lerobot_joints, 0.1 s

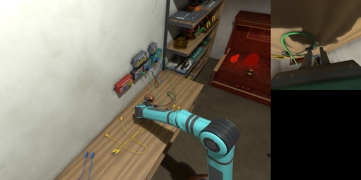R joints 6 11 112 115 -53 -73, 757 -238 30, 23 -76 -61, 96 29 0, 26. Camera 213 449 1037, 52 -51 -68, -73 -68 -6
{"j1.pos": 6.1, "j2.pos": 11.5, "j3.pos": 111.9, "j4.pos": 114.8, "j5.pos": -53.4, "j6.pos": -72.8, "grip.pos": 24}

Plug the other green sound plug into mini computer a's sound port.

{"j1.pos": 6.1, "j2.pos": 12.1, "j3.pos": 112.8, "j4.pos": 113.7, "j5.pos": -53.0, "j6.pos": -71.2, "grip.pos": 24}
